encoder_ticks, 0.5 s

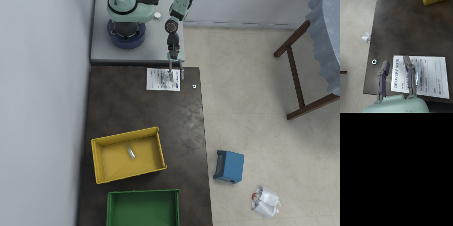R joints -68 49 0 144 40 -33 71, 242 213 70, 65 15 -75, 23 -97 0, 33. Camera 654 98 878, -30 10 -95, 4 100 9
1274,2605,2043,3684,2501,1675,2851,33

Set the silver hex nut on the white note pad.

1396,2598,2076,3637,2313,1528,2421,36
